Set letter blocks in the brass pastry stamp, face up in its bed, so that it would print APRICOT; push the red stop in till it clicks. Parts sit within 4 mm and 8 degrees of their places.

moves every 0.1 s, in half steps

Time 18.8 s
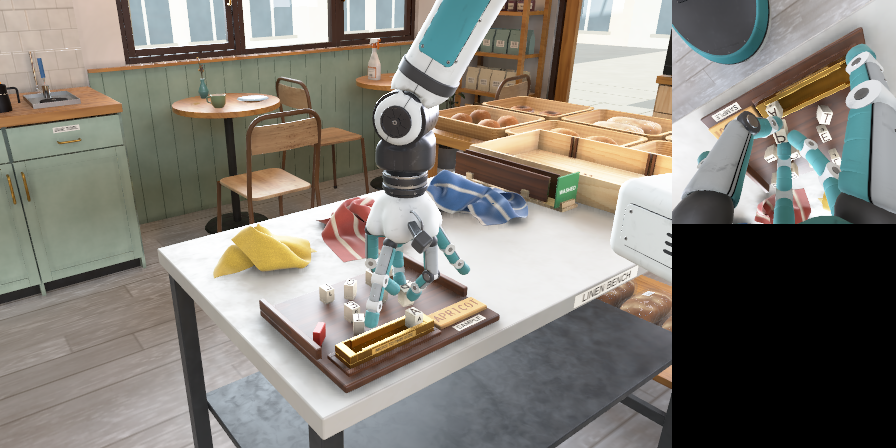C522 R525600428501600502428500570016t500483647i599467639m507510646r489515648l400468640e575453402

R499502458500448500500
R500508474500470500500
R500514486500486500500
R502514494498494500500
R502512498
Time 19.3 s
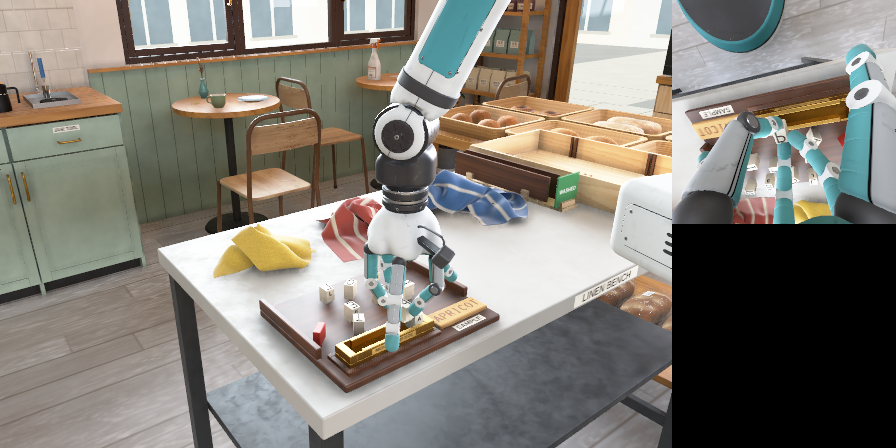C522 R524603423501600502415500553016t500483647i599467639m507510646r489515648l400468640e573454399

hold
hold
hold
hold
Rt500505498i499501501r502492497
hold
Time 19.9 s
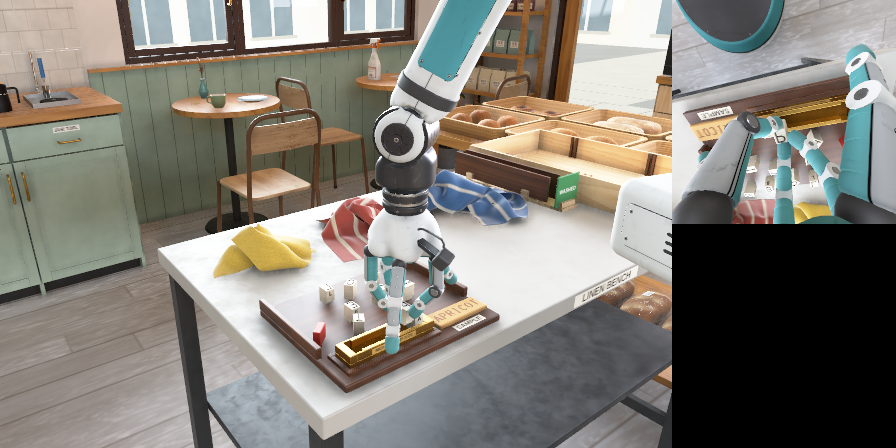C522 R524604423501600501415500553016t500483647i599468640m507510646r489515648l400468640e572454400

R502498500502500500500
hold
hold
R504498498500500502500
R506502498498500504500
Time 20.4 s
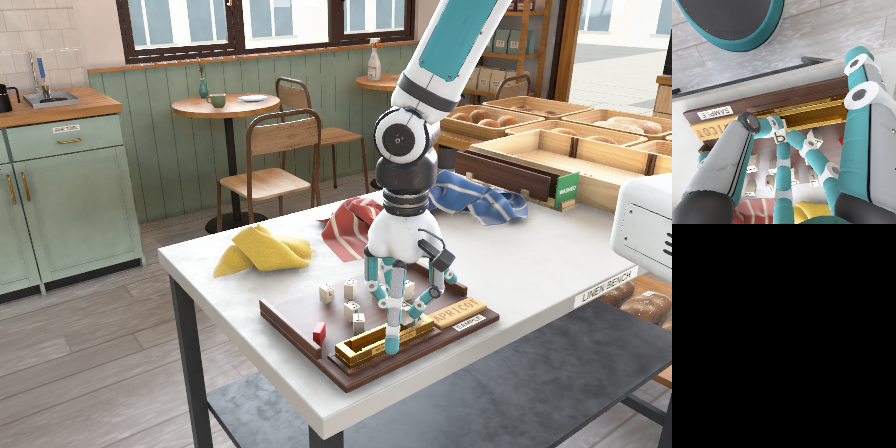C522 R524604423501600502415499553016t500483647i598468640m507510645r488515648l400468640e572454399

R506504500498500504500
R506506500
R504504500
R502502500r504493496
R500500502
